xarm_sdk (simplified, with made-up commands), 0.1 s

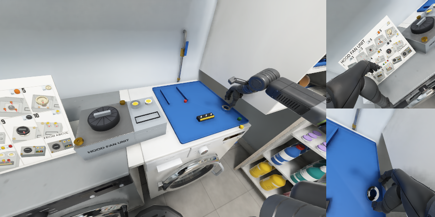R 471 -583 65, 0 0 -100, 87 -49 0, 58, tips 15 10 124, 23 83 126, 6 84 125, -10 40 66, -21 39 59. L 330 420 205, 0 0 -100, -100 9 0, 96, tips 15 12 123, 21 -106 124, 4 -106 125, -13 -107 122, -28 -104 102. Base. Head -20 35. Camera 140 -31 445, 69 -28 -67, -34 -94 4
right.set_servo_cartesian([471.4, -582.7, 64.8, -179.9, -0.2, 60.3])
right.set_gripper_position(516)
right.move_thumb(14.9, 10.2, 124.4)
right.move_index(23.3, 83.2, 125.8)
right.move_middle(6.3, 83.9, 125.1)
right.move_ring(-10.0, 40.0, 66.0)
right.move_little(-21.5, 39.1, 59.4)
left.set_servo_cartesian([330.3, 420.2, 204.9, -179.9, 0.0, -95.2])
left.set_gripper_position(850)
left.move_thumb(15.1, 12.0, 123.1)
left.move_index(21.1, -105.7, 124.2)
left.move_middle(4.0, -106.2, 125.3)
left.move_ring(-12.5, -106.9, 121.5)
left.move_little(-28.1, -104.4, 102.2)
base.move(0.0, 0.0, 0.0)
head.move(-20.1, 35.0)

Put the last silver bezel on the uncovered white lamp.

right.set_servo_cartesian([470.5, -585.0, 58.1, -180.1, -0.1, 60.3])
right.set_gripper_position(517)
right.move_thumb(15.0, 10.3, 124.3)
right.move_index(23.3, 83.4, 125.8)
right.move_middle(6.3, 84.1, 125.1)
right.move_ring(-10.0, 40.0, 66.1)
right.move_little(-21.3, 39.1, 59.5)
left.set_servo_cartesian([330.4, 420.4, 204.8, -180.0, 0.0, -95.2])
base.move(0.0, -0.1, 0.0)
